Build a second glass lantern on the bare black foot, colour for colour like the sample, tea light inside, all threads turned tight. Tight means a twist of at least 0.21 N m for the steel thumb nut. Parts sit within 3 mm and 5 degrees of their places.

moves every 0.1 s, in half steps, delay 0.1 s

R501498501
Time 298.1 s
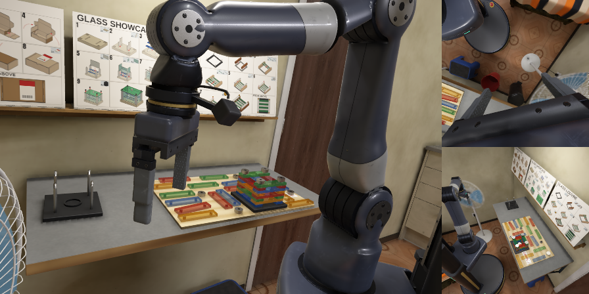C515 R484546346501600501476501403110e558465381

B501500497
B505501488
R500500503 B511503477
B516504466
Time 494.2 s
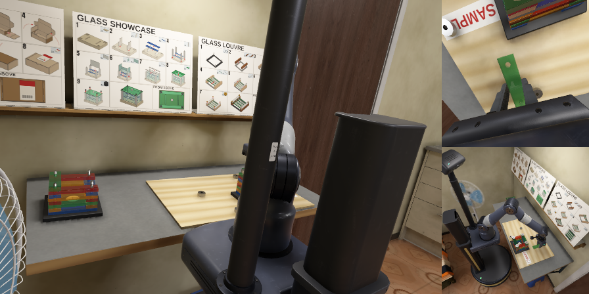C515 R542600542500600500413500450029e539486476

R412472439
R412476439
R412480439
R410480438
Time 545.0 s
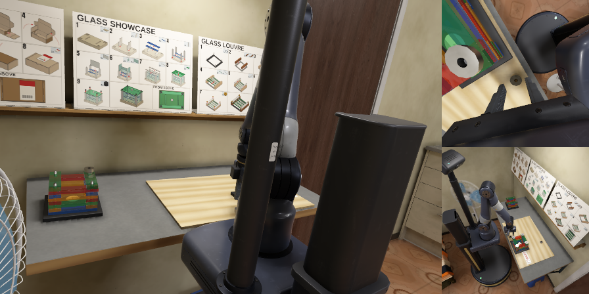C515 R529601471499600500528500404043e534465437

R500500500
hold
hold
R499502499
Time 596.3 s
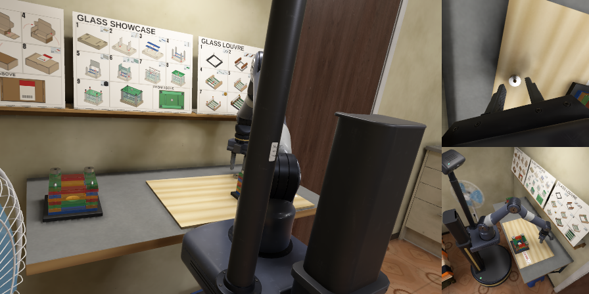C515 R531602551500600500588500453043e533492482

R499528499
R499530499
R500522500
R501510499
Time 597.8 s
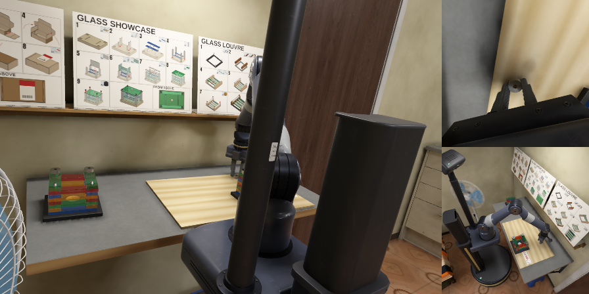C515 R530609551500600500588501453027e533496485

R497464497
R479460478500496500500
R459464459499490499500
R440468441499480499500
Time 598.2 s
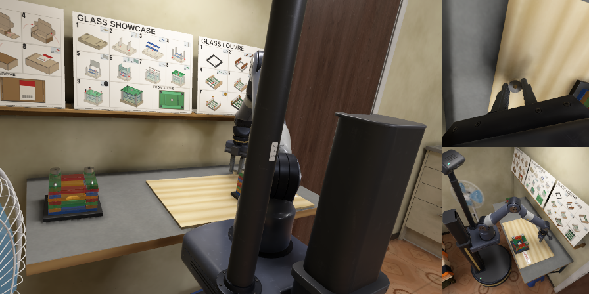C515 R526601547500600500590500456027e531490480

R428474430500474500500
R424476426500470500500
R422476425499470501500
R422478425499470501500
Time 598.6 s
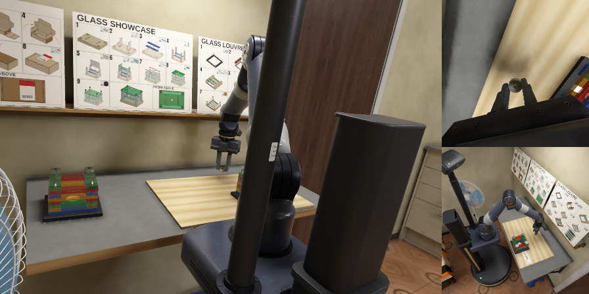C515 R509596531500600500597500476027e524481469

R424482426499470501500
R422482425500468500500
R424482426500470500500
R424482426499470501500
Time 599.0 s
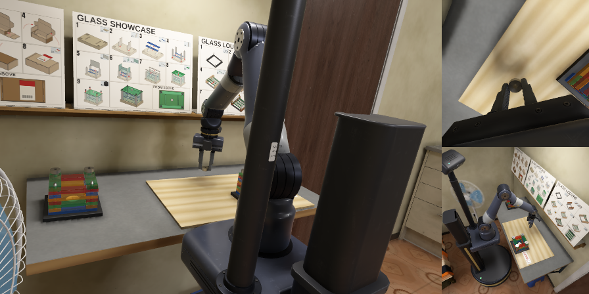C515 R494593517501600501600500497027e519477461

R424482426499470501500
R422484425499470501500
R422484425499470501500
R424484426499470501500
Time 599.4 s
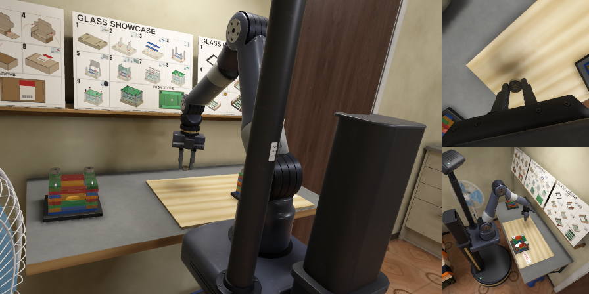C515 R475589499500600500597500523027e512473448

R424484426500468500500
R424486426500468500500
R424486426499470501500
R424486426499470501500
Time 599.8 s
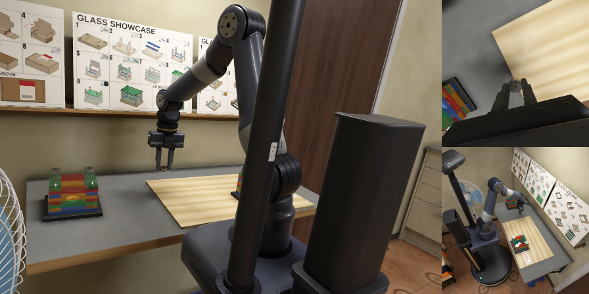C515 R457586483500600501589499545027e506472441

R423486428499470501500
R422488425499470501500
R422488425499470501500
R422490425500468500500
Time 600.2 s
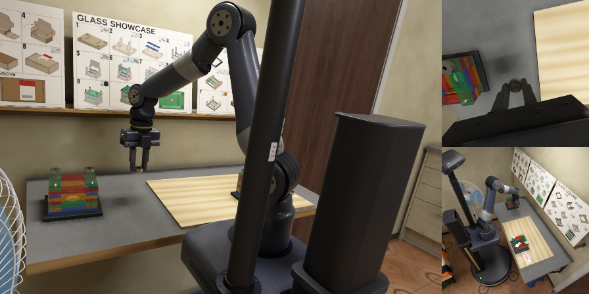C515 R442584469500600500578500562027e501472436

R424492426500468500500
R427494429499470501500
R430496432499474501500
R446504447499482501500
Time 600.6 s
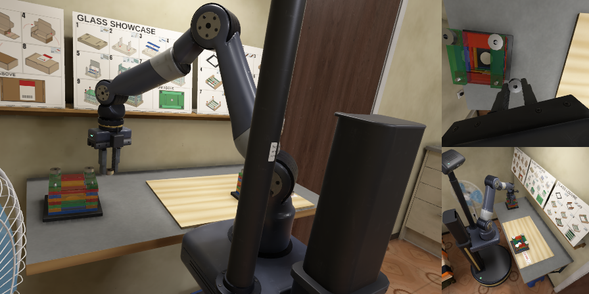C515 R423582451500600501560499580027e491476429

R465508467499492501500
R485506486
hold
R501498499
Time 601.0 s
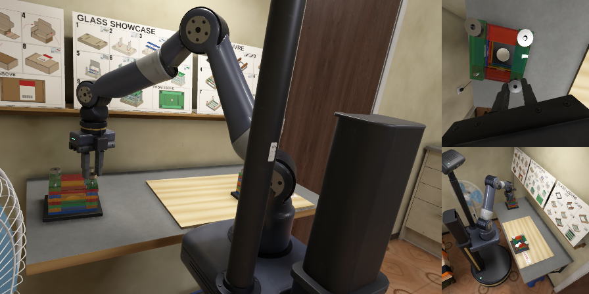C515 R418584446500600500557500582027e487478428

hold
hold
R504504501
R504510501
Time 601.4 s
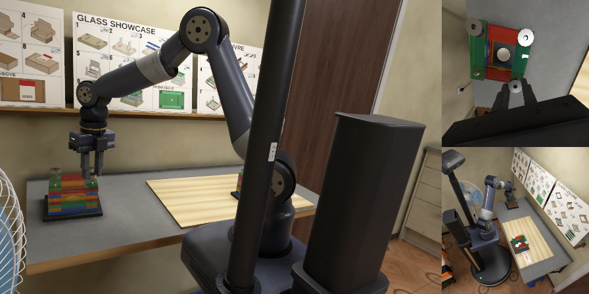C515 R418584446500600500557500582027e487479428

R503510500
R503506500
R503504500
R503502500500506500500
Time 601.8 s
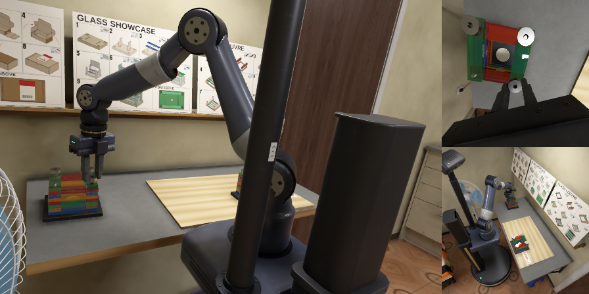C515 R418586446500600500557500582026e486479428

R503500500500544500500
R501500499500584500500
R501500499499600501500
R501500499499606501500
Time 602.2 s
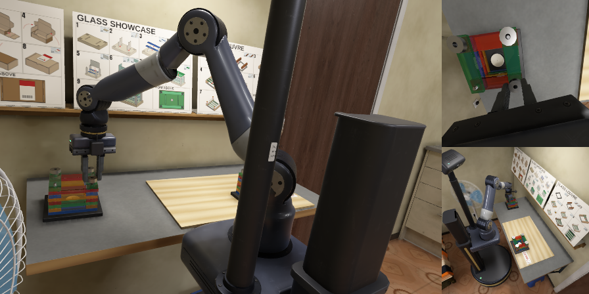C515 R418586447500600500590500543026e486479428

R501500499499606501500
R501500499499606501500
R499500499497606500500
R499500499499604501500
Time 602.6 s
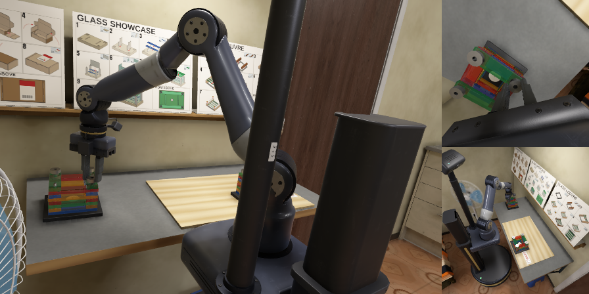C515 R418586447500600501597500474026e486479428

R499500499499604501500
R499500499497606503500
R497500500499604504500
R499500501499606501500
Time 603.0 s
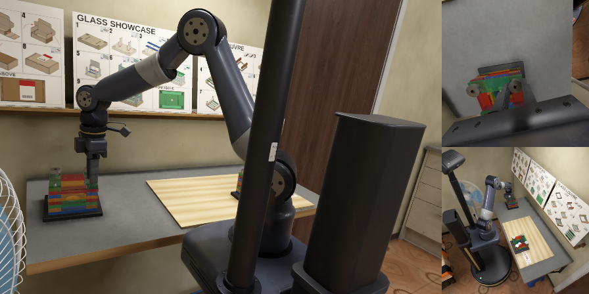C515 R418587446501600500549500413026e486479428

R499500501499604501500
R499500501500606503500
R499500501500606503500
R499500501499604501500
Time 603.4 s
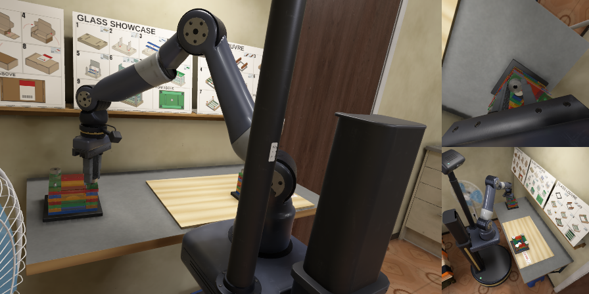C515 R418587446501600500471501404026e486479428

R499500501499604501500
R499500501500606503500
R500500503500606503500
R500500503500604503500
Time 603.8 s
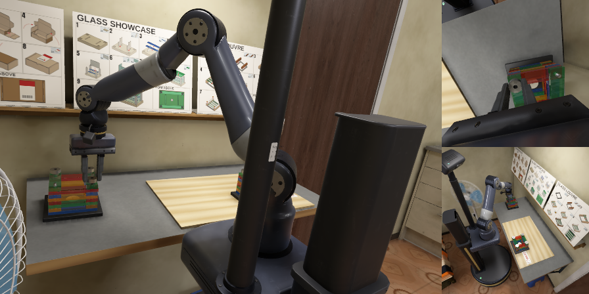C515 R418587446501600500407501463026e485480428

R500500503500604503500
R500500503500606503500
R500500503500604503500
R501500501500606503500
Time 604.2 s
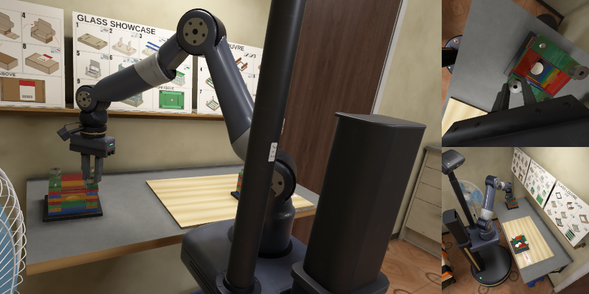C515 R418587446501600500409501541026e485480428

R501500501500604503500
R501500501500604503500
R501500501500606503500
R501500501500598503500
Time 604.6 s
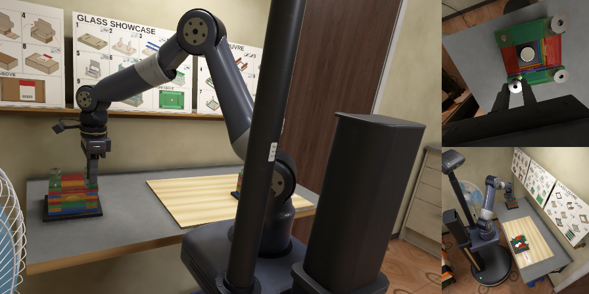C515 R418587446500600500466500594026e486479428

R501500501499560501500
R503500500500522500500
hold
hold
